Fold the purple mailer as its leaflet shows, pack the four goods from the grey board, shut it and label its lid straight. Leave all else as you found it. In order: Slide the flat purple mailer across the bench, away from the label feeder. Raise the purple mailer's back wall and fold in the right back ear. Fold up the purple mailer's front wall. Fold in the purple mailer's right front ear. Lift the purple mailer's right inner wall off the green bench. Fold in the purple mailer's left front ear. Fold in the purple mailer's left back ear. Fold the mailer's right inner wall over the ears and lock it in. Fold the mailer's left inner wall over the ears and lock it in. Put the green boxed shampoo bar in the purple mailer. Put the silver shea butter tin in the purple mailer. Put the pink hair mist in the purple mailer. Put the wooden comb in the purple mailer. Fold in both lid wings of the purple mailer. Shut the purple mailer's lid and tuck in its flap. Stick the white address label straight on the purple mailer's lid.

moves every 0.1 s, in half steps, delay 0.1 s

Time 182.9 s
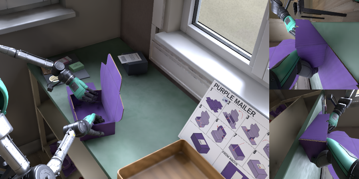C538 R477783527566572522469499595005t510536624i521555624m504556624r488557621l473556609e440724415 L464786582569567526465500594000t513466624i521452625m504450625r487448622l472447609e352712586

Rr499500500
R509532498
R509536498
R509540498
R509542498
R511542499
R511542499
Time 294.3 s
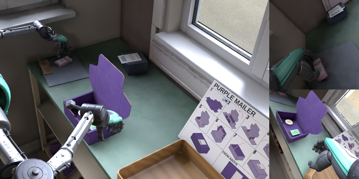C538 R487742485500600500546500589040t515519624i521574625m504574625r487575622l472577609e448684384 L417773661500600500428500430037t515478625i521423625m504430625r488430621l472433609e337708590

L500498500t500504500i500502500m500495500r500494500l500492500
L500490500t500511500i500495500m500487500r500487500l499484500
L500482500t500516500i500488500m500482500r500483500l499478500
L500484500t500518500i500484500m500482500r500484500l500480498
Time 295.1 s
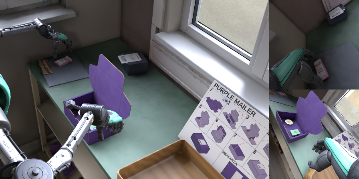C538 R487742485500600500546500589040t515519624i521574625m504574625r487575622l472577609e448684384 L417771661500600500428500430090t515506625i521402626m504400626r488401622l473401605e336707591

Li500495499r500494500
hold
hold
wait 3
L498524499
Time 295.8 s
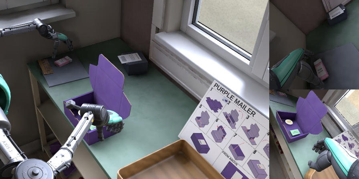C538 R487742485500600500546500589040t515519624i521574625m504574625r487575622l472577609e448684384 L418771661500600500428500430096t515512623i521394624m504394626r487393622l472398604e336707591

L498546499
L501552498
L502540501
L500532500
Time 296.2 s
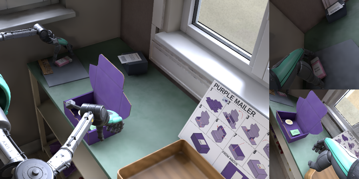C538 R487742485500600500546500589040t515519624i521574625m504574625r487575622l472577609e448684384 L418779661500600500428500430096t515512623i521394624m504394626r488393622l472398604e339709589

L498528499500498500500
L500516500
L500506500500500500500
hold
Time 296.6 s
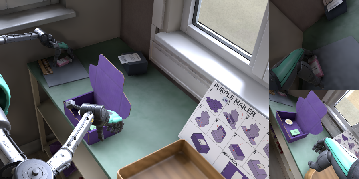C538 R487742485500600500546500589040t515519624i521574625m504574625r487575622l472577609e448684384 L417784661500600500429500430096t515512623i521394624m504394626r488393622l472398604e341711588

hold
Lt500498501i500502501m500503500r500503500l500503502
Lt500496501i500505501m500505499r500505500l500505503
Lt500496501m500504500
Lt500493501i500506500m500505500r500504500l500504502
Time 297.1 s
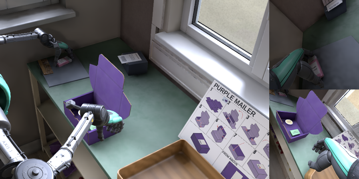C538 R487742485500600500546500589040t515519624i521574625m504574625r487575622l472577609e448684384 L417784660500600500429500430096t515509624i521399625m504398625r488398622l472404606e341711588

Li500506500m500506500r500504500l500505502
Li500506500r500504500l500505502
Lt500502500i500501500m500505500r500504500
Lt500498502i500503501m500501501r500507500l500499500
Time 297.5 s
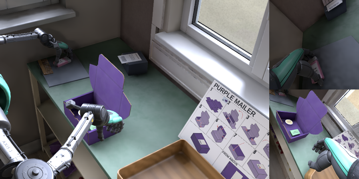C538 R487742485500600500546500589040t515519624i521574625m504574625r487575622l472577609e448684384 L417784660500600500429500430088t515506624i521404625m504403625r488402622l472408608e341711588

Lt500487503i500507501m500502500
Lt500476503i499513501m500504500
Lt500474503i499513501m500506500
Li499514501m500507500r500503500l500499500
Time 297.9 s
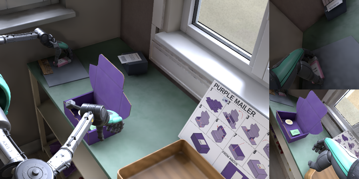C538 R487742485500600500546500589040t515519624i521574625m504574625r487575622l472577609e448684384 L417784660500600500429500430085t515504625i521405625m504403625r488406622l473408608e341711588

Li500515501
Lt500477502r500503500
Lr500503500
hold
hold
Lm500508500r500503500
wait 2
L500496500
L500480500
L500460500
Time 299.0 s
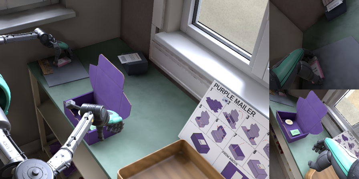C538 R487742485500600500546500589040t515519624i521574625m504574625r487575622l472577609e448684384 L417783660500600500429500430084t515504625i521405625m504404625r488409621l473408608e341711588

L498448499
L499450498
L500468500
hold
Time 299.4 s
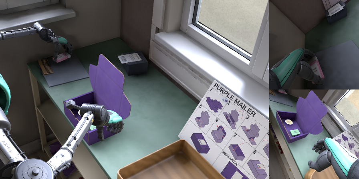C538 R487742485500600500546500589040t515519624i521574625m504574625r487575622l472577609e448684384 L417774661500600500429500430084t515504625i521405625m504404625r488409621l473408608e337708590

L500498500
hold
hold
L510490461500502500500t499477502
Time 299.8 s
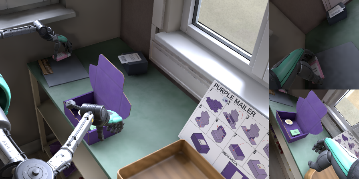C538 R487742485500600500546500589040t515519624i521574625m504574625r487575622l472577609e448684384 L417773661500600500429500430084t515504625i521405625m504404625r488409621l473408608e337708590

L521484421500504500500
L527482400500504500500
L525482399500504500500
L526482401498504499500
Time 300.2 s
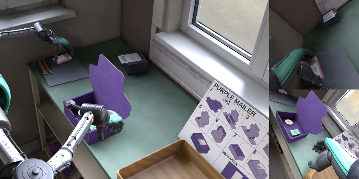C538 R487742485500600500546500589040t515519624i521574625m504574625r487575622l472577609e448684384 L421771648500600500427500431084t515504625i521405625m504404625r488409621l473408608e331710588

L526482401498506501500
L526482401
L526482401500504500500e494508492
L526482401500504500500
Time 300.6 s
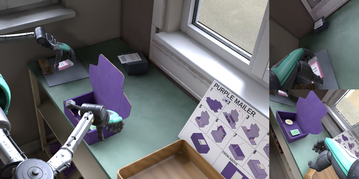C538 R487742485500600500546500589040t515519624i521574625m504574625r487575622l472577609e448684384 L426767628500600500425500433084t515504625i521405625m504404625r488409621l473408608e327712586

L526482401498506499500
L528484402
L532484405500504500500
L536484406499504502500
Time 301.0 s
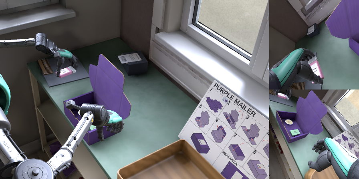C538 R487742485500600500546500589040t515519624i521574625m504574625r487575622l472577609e448684384 L432763608501600500423500436084t515504625i521405625m504404625r488409621l473408608e327715583

L539486407499506502500t500478502r500503501
L543488408
L547490411498504499500
L550492412498504499500
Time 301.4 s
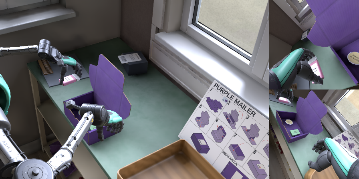C538 R487742485500600500546500589040t515519624i521574625m504574625r487575622l472577609e448684384 L440760588500600500422500438084t515504625i521405625m504404625r488409622l473408608e336721579

L554494415500504500500t500478502m501507500r500501500
L558494416500506500500
L560496417e567512468
L560496417501504498500e567508466
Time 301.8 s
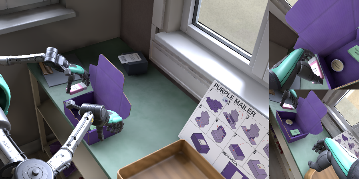C538 R487742485500600500546500589040t515519624i521574625m504574625r487575622l472577609e448684384 L451759570500600500420500441084t515504625i521405625m504404625r488409622l473408608e348726572

L557498418501504498500e566506462
L556512422498504499500
L552530429498504499500
L536562450
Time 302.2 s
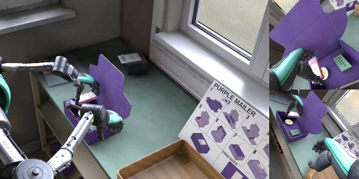C538 R487742485500600500546500589040t515519624i521574625m504574625r487575622l472577609e448684384 L463759553500600500418500443084t515504625i521405625m504404625r488409622l473408608e362727564

L519582474
L506586493
L501576498
L498560501
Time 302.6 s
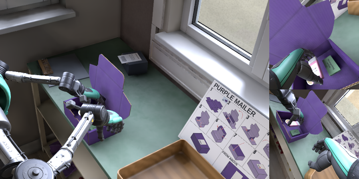C538 R487742485500600500546500589040t515519624i521574625m504574625r487575622l472577609e448684384 L469774546500600500417500444084t515504625i521405625m504404625r488409622l473408608e366729557

L498544501e499502498
L500524500t501479502i499515501m500507500
hold
hold
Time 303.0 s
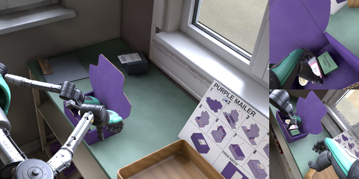C538 R487742485500600500546500589040t515519624i521574625m504574625r487575622l472577609e448684384 L469783546500600500417500444084t515504625i521405625m504404625r488409622l473408608e365730556

Lt501484502i500511501m500505500
Lt500495501i500504500m500502500
Lt500501500i500499500m500499500r500499500
Lt500501500i500499500m500498500r500498500l500499499
Lt500501500i500498500m500498500r500497500l500498499
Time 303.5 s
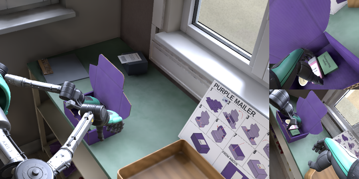C538 R487742485500600500546500589040t515519624i521574625m504574625r487575622l472577609e448684384 L469783546501600500417500444087t515506625i521404625m504404626r488410622l473408608e365730556

Lt500501500i500498500m500497500r500496500l500497499
Lt500503499i500494500m500492500r500491500l500496499
L499502502t500504499i500493499m500491500r500484499l500492496
Lm500492499r500486499l499491495
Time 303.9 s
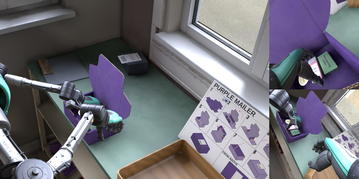C538 R487742485500600500546500589040t515519624i521574625m504574625r487575622l472577609e448684384 L468783546500600500417500444093t515507625i521400625m504399626r488405622l473404607e365730556

Lm500495499r500494500l499493496
L500496500t500501500
L500490500t500501500r500502500
L499478498m500501500
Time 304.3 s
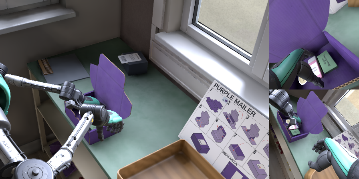C538 R487742485500600500546500589040t515519624i521574625m504574625r487575622l472577609e448684384 L468784546500600499417500444096t515511624i521399626m504392625r488393622l473399604e365730556

L495444497m500502500
L489408493
L479392492502500501500
L468398498m500501500e493492525
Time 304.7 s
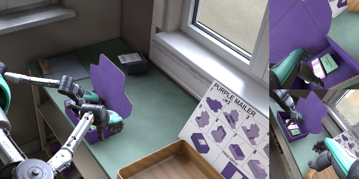C538 R487742485500600500546500589040t515519624i521574625m504574625r487575622l472577609e448684384 L468773545501600499417500444096t515511623i521400626m504394625r488394621l473399604e364730558

L451428528501502502500
L439462564503504503500
L434488586503506503500
L434496592503506503500
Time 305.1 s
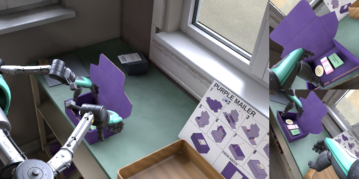C538 R487742485500600500546500589040t515519624i521574625m504574625r487575622l472577609e448684384 L459758551500600501417501445096t515511623i521400626m504394625r488394621l473399604e358728565

L436500593503504503500
L436502593503504503500
L438504593503504503500e423462550
L438506593503506503500
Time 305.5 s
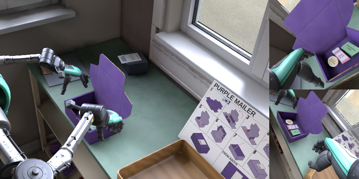C538 R487742485500600500546500589040t515519624i521574625m504574625r487575622l472577609e448684384 L445758570499600503415501448096t515511623i521400626m504394625r488394621l473399604e342724575

L438508593
L440512592501504502500
L440516592503504503500
L442520592504504501500
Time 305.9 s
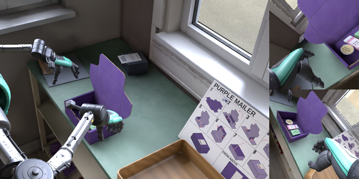C538 R487742485500600500546500589040t515519624i521574625m504574625r487575622l472577609e448684384 L432759590497600505413500451096t515511623i521400626m504394625r488394621l473399604e327715583

L442524594504504501500
L444526593503504503500
L444528593503504503500
L446530593504504501500
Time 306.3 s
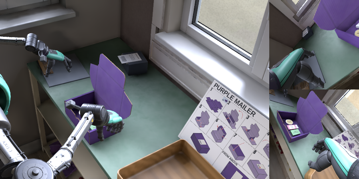C538 R487742485500600500546500589040t515519624i521574625m504574625r487575622l472577609e448684384 L420764609496600508412500453096t515511623i521400626m504394625r488394621l473399604e316705588

L446530593504504501500
L444528593504506501500
L444528593
L444530593503504503500
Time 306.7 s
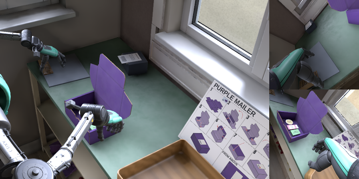C538 R487742485500600500546500589040t515519624i521574625m504574625r487575622l472577609e448684384 L408770629495599510410500457096t515511623i521400626m504394625r488394621l473399604e311697590

L450528588503504503500
L455522577504504501500
L473512547
L490506516
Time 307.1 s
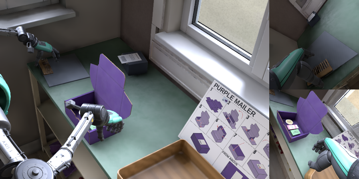C538 R487742485500600500546500589040t515519624i521574625m504574625r487575622l472577609e448684384 L398776647495599512409500459096t515511623i521400626m504394625r488394621l473399604e312695591

L500500500
hold
hold
hold
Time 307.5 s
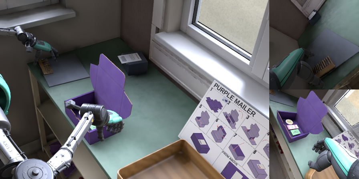C538 R487742485500600500546500589040t515519624i521574625m504574625r487575622l472577609e448684384 L396777649495599513409500459096t515511623i521400626m504394625r488394621l473399604e312695591

L496514501500498500500t500491501i500502499m500506500r500506500l500505503
L491524502500494500500t500486501i500507499m500512500r500512500
L492520500t500487500i500509499m500513500r500513500
L496508501t500496500i500504500m500505500r500506500l500503501
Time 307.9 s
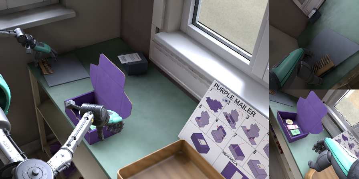C538 R487742485500600500546500589040t515519624i521574625m504574625r487575622l472577609e448684384 L395780649494599512410500457077t515498624i521407625m504405625r488405621l473404606e312697591

L498514501t500497500i500504500m500505500r500505500
L499526504t500494500i500504500m500502500l500504502
L499520504t500498500i500502500
L499508502i500501500m500502500
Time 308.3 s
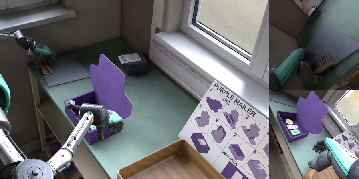C538 R487742485500600500546500589040t515519624i521574625m504574625r487575622l472577609e448684384 L395784649494599512410500457069t515494624i521411625m504409625r488410621l473407608e313698590

hold
hold
hold
L500502500
L500506500
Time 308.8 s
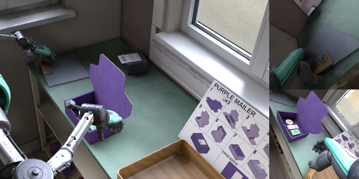C538 R487742485500600500546500589040t515519624i521574625m504574625r487575622l472577609e448684384 L394784650494599513410500457070t515495624i521411625m504411625r488410621l473409608e314699590

L499510502
L499510502
L499508502
L498510501
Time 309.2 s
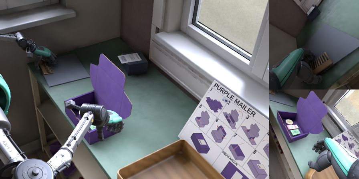C538 R487742485500600500546500589040t515519624i521574625m504574625r487575622l472577609e448684384 L395786650494599513410500457069t515495624i521411625m504411625r488410621l473409608e314700590

L500500500500500500500i500499500
hold
hold
hold
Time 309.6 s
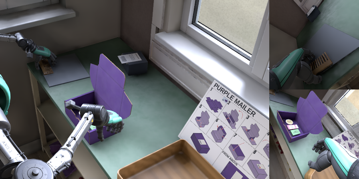C538 R487742485500600500546500589040t515519624i521574625m504574625r487575622l472577609e448684384 L395786650495599513410501457070t515496624i521411625m504411625r488410621l473409608e314700590

L498500499
hold
Li500501500r500501500l500501500
L498500499499500502500t500495500i500506500m500505500r500505500l500506501
Lr500505500
Lt500495500i500506500m500505500r500505500l500506500
Lt500496500i500506500m500505500r500505500l500504500
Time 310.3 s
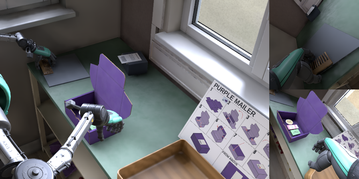C538 R487742485500600500546500589040t515519624i521574625m504574625r487575622l472577609e448684384 L394786650494599513410500457063t515492624i521414625m504414625r488414621l473414609e314700590

Lt500496500i500506500m500505500r500505500l499504500
Lt500496500i500505500m500505500r500505500l499505500
Lt500496500i500505500m500505500r500505500
Lt500496500i500505500m500505500r500505500l500504500
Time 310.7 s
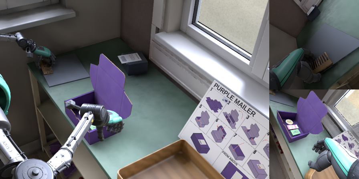C538 R487742485500600500546500589040t515519624i521574625m504574625r487575622l472577609e448684384 L394786650494599513410500457053t515488624i521418625m504420625r488420621l472420609e314700590

Lt500496500i500505500m500505500r500505500l500505500
Lt500501500i500505500m500499500r500505500l500505500
Li500505500r500505500l500505500
Lt500498500i501500500m500501500r500502500l501500500
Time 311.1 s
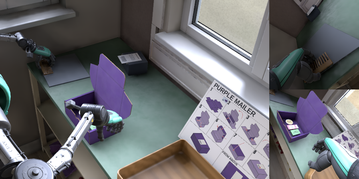C538 R487742485500600500546500589040t515519624i521574625m504574625r487575622l472577609e448684384 L394786650494599513410500457050t515487625i521422625m504422625r488427621l472426609e314700590

Lt500489499i500503500m500504500l500499500
Lt501481497i500507499m500506499
Lt501480497i500509499m500506499
Li500510499m500507498
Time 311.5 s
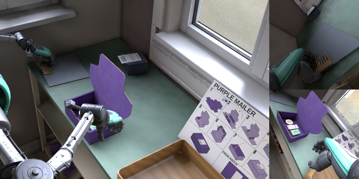C538 R487742485500600500546500589040t515519624i521574625m504574625r487575622l472577609e448684384 L394786650494599513410500457047t515484624i521422625m504423626r488428621l472426609e314700590

Lt501481497i500512498m500508498r500501500l500501500
hold
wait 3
L501496498
L501490498t501483497i500510499
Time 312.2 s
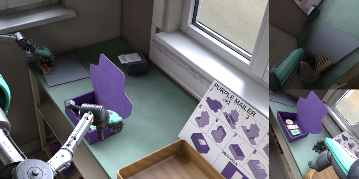C538 R487742485500600500546500589040t515519624i521574625m504574625r487575622l472577609e448684384 L394785650494599513410500457046t515484624i521423625m504424625r488429621l472427609e314700590

L501480496m500506499
L503472495t501487497i500506499m500507498
L503456495t502489498i499512498m500503500r500503500l500503500
L504448493i499514498
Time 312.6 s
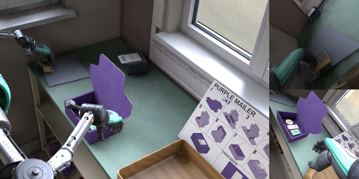C538 R487742485500600500546500589040t515519624i521574625m504574625r487575622l472577609e448684384 L395780649494599513410500457035t515477623i521423626m504431624r488430621l472428609e312696591

L502464494t502491499
L501486496t500492499m500503500r500504500l500504500
Lt500494499i500502500m500504500r500504500l500505500
Lt498504502i501499502m500502501
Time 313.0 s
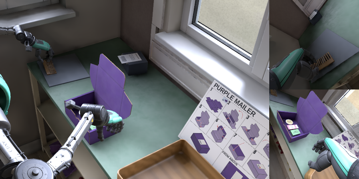C538 R487742485500600500546500589040t515519624i521574625m504574625r487575622l472577609e448684384 L395775648494599513410500457016t516466622i520437624m504433624r488434621l472432609e310693592

Lt499504503i501500502m500503501r500504500l500505500
Lt499503502i500501501m500503501r500504500l500505500
Lt500498501i500505500m500504500r500504500l500505500
Lt500496500i500506500m500505500r500504500l500506500
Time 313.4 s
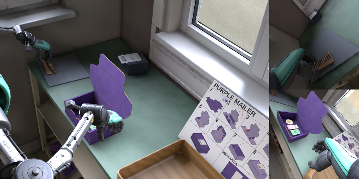C538 R487742485500600500546500589040t515519624i521574625m504574625r487575622l472577609e448684384 L395775648494599513410500457017t515469624i521437625m504437625r488439621l472438609e310693592

L501498502t500496500i500505500m500505500r500504500l500506500
L501498502501500498500t500495500i500506500m500505500r500504500l500506500
Lt500496500i500506500m500505500r500505500l500505500
Lt500496500i500506500m500505500r500504500
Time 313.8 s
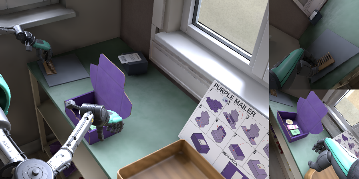C538 R487742485500600500546500589040t515519624i521574625m504574625r487575622l472577609e448684384 L395775649495599513410501457005t515464624i521444626m504443625r488443621l472445609e310693592

Lt500495500i500505500m500505500r500505500
Lt500495500m500504500
L508510500495500497500t500506500i500492500m500493500r500492500l500493500
L524528502486496492500t500512500i500487500m500486500r500488500l500484500
